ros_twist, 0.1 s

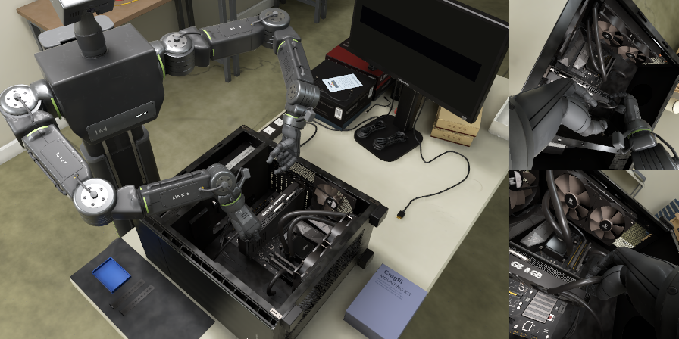R 498 168 169, -17 11 -98, 98 14 -15, 5, tips 10 29 105, 20 44 105, 5 48 105, -9 36 47, -18 36 43. L 441 285 315, 11 -94 -31, -29 -33 90, 18, tips 13 -18 104, 13 -61 105, 6 -37 62, -9 -34 55, -18 -33 50. Base. Camera 1099 -192 1169, -58 36 -73, 55 83 -2

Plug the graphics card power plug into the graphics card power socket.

right_twist: {linear: {x: -0.008, y: 0.002, z: 0.001}, angular: {x: 0.00, y: 0.00, z: 0.00}}
right_gripper: {position: 0.000}
right_thumb: {thumb_x: 0.000, thumb_y: 0.000, thumb_z: 0.000}
right_index: {index_x: 0.000, index_y: 0.000, index_z: 0.000}
right_middle: {middle_x: 0.000, middle_y: 0.000, middle_z: 0.000}
right_ring: {ring_x: 0.000, ring_y: 0.000, ring_z: 0.000}
right_little: {little_x: 0.000, little_y: 0.000, little_z: 0.000}
left_twist: {linear: {x: 0.000, y: 0.000, z: 0.000}, angular: {x: 0.00, y: 0.00, z: 0.00}}
left_gripper: {position: 0.018}
left_thumb: {thumb_x: 0.000, thumb_y: 0.000, thumb_z: 0.000}
left_index: {index_x: 0.000, index_y: 0.000, index_z: 0.000}
left_middle: {middle_x: 0.000, middle_y: 0.000, middle_z: 0.000}
left_ring: {ring_x: 0.000, ring_y: 0.000, ring_z: 0.000}
left_little: {little_x: 0.000, little_y: 0.000, little_z: 0.000}
cmd_vel: {linear: {x: 0.000, y: 0.000}, angular: {z: 0.00}}
